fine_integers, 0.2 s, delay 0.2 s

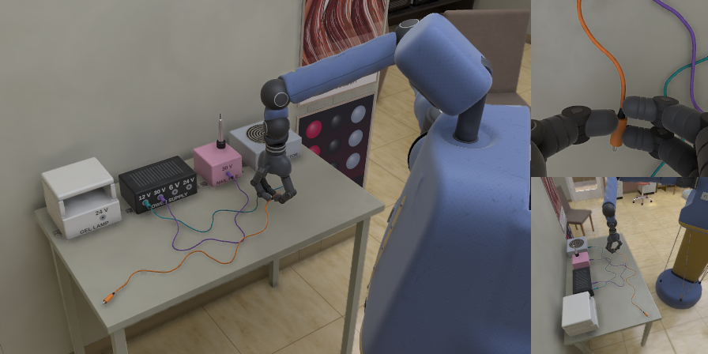R 562 -531 64, 0 1 -100, 96 -29 0, 3, tips 0 -13 157, 15 12 160, -15 13 159. Base. Camera 80 1024 1257, 26 -79 -56, -95 -32 2
56243,-53142,6388,-25189,-18730,-122,265,0,-1280,15733,1517,1171,15970,-1517,1300,15927,0,0,0

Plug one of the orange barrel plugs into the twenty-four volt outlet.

65280,-50263,6025,-18770,-25223,-158,0,0,14,14921,1517,-27,15349,-1517,0,15307,2,-1,1
